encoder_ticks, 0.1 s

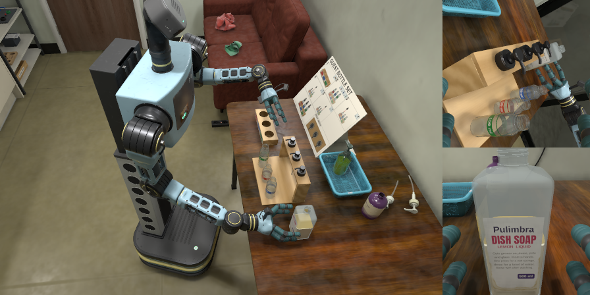R joints -10 -10 10 91 81 -29 -4, 547 -176 85, 93 32 -17, 32 -95 0, 94, tips 19 -55 131, 19 55 131, -19 55 131, -19 -55 132. L joints -19 29 18 118 -92 68 -91, 434 232 206, 51 -75 -42, -20 -59 78, 112, tips 19 66 131, 19 -66 131, -19 -66 131, -19 66 131. Torso joints 710. Base. Camera 426 -781 1132, -15 64 -75, 97 23 0
1936,1940,2167,3081,2974,1718,2000,94,19,-55,131,19,55,131,-19,55,131,-19,-55,132,1835,2376,2256,3393,1003,2817,1016,112,19,66,131,19,-66,131,-19,-66,131,-19,66,131,710,0,0,2048

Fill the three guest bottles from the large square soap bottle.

2000,1937,2161,3009,2968,1738,1990,94,19,-56,131,19,55,132,-19,55,132,-19,-55,132,1834,2376,2256,3393,1003,2817,1015,112,19,66,131,19,-66,131,-19,-66,131,-19,66,131,710,0,0,2048
